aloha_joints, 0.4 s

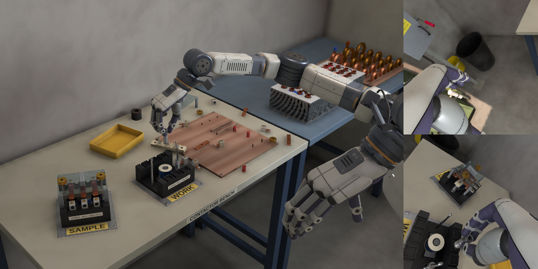R joints 102 50 -91 64 98 -61 -7, 712 -358 164, 4 2 -100, 93 35 5, 6, tips 15 37 124, 23 57 125, 7 57 125, -10 41 59, -21 40 54. L joints 129 57 -84 88 91 -98 31, 527 337 390, 0 0 -100, -100 0 0, 96, tips 15 12 123, 21 -106 124, 4 -106 125, -13 -107 122, -28 -104 102. Torso joints 556. Base. Camera 836 895 904, -16 -84 -51, -99 17 3
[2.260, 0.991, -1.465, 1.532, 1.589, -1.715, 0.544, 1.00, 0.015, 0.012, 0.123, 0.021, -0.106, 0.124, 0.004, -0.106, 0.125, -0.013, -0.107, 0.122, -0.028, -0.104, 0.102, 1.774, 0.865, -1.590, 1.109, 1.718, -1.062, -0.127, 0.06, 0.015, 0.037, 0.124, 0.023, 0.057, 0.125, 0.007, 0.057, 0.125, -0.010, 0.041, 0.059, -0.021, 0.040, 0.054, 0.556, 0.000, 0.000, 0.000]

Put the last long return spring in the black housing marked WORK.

[2.261, 0.990, -1.464, 1.534, 1.590, -1.716, 0.547, 1.00, 0.015, 0.012, 0.123, 0.021, -0.106, 0.124, 0.004, -0.106, 0.125, -0.013, -0.107, 0.122, -0.028, -0.104, 0.102, 1.753, 0.673, -1.604, 0.933, 1.713, -1.026, -0.112, 0.00, 0.016, 0.043, 0.123, 0.023, 0.054, 0.124, 0.007, 0.054, 0.124, -0.010, 0.041, 0.059, -0.021, 0.040, 0.054, 0.556, 0.000, 0.000, 0.000]
